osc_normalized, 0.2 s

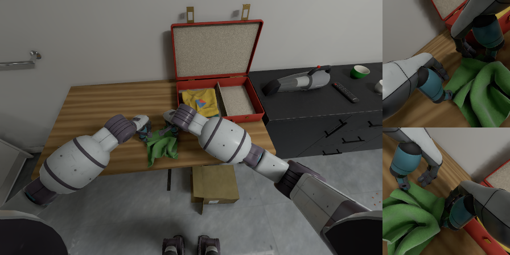R 569 96 21, -1 -1 -100, 89 45 -1, 34, tips 21 32 153, 30 86 154, 5 86 154. L 541 230 21, -1 0 -100, -100 2 1, 34, tips 21 -31 153, 30 -86 154, 6 -85 154. Base. Head 0 56. Camera 110 0 728, 56 0 -83, 0 -100 0

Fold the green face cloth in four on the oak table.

[-0.001, 0.000, -0.003, 0.000, 0.000, 0.000, 0.55, -0.002, 0.031, -0.003, 0.000, -0.022, 0.000, 0.000, -0.029, 0.000, 0.000, 0.000, 0.000, 0.000, 0.000, 0.000, 0.56, 0.000, -0.025, -0.001, 0.000, 0.025, 0.000, 0.000, 0.028, 0.000, 0.000, 0.000, 0.000, 0.000, 0.000]
